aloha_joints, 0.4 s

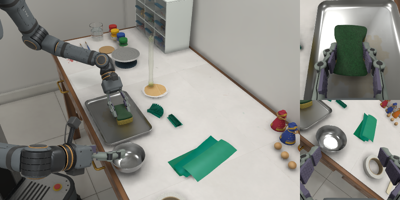R joints 23 13 78 66 -76 88, 622 -129 186, 38 77 -51, 91 -21 36, 106. L joints -8 22 91 66 -51 117, 504 216 29, 54 -54 -64, -71 -71 0, 47. Torso joints 759. Camera 919 -650 825, -25 75 -61, 95 32 0
[-0.140, 0.392, 1.581, 1.158, -0.894, 2.036, 0.44, 0.404, 0.225, 1.369, 1.155, -1.335, 1.536, 1.00, 0.759]

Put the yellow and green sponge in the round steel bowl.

[-0.272, 0.486, 1.669, 1.254, -0.830, 2.026, 0.42, 0.411, 0.224, 1.358, 1.154, -1.335, 1.531, 1.00, 0.759]
